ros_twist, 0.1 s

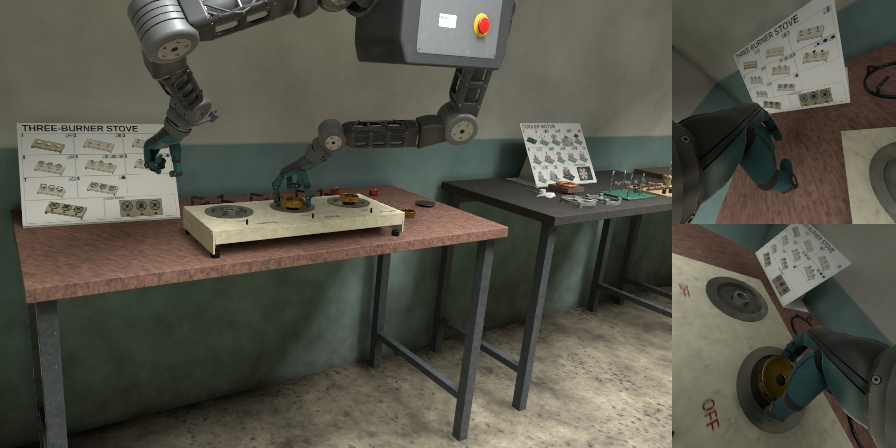R 424 44 96, 3 -4 -100, 86 51 1, 81, tips 15 -2 125, 23 94 126, 6 94 125, -10 40 64. L 485 398 177, 0 -1 -100, -92 -39 0, 18, tips 17 -24 106, 17 -71 107, 6 -43 74, -10 -40 66. Base. Camera -907 965 490, 74 -61 -27, -62 -78 6

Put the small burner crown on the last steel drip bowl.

right_twist: {linear: {x: 0.001, y: 0.001, z: 0.070}, angular: {x: 0.00, y: 0.00, z: 0.00}}
right_gripper: {position: 0.083}
right_thumb: {thumb_x: 0.003, thumb_y: -0.025, thumb_z: 0.000}
right_index: {index_x: 0.000, index_y: 0.033, index_z: 0.000}
right_middle: {middle_x: -0.001, middle_y: 0.033, middle_z: 0.000}
right_ring: {ring_x: 0.000, ring_y: 0.000, ring_z: 0.000}
left_twist: {linear: {x: 0.000, y: 0.000, z: 0.000}, angular: {x: 0.00, y: 0.00, z: 0.00}}
left_gripper: {position: 0.019}
left_thumb: {thumb_x: 0.000, thumb_y: 0.000, thumb_z: 0.000}
left_index: {index_x: 0.000, index_y: 0.000, index_z: 0.000}
left_middle: {middle_x: 0.000, middle_y: 0.000, middle_z: 0.000}
left_ring: {ring_x: 0.000, ring_y: 0.000, ring_z: 0.000}
cmd_vel: {linear: {x: 0.000, y: 0.000}, angular: {z: 0.00}}
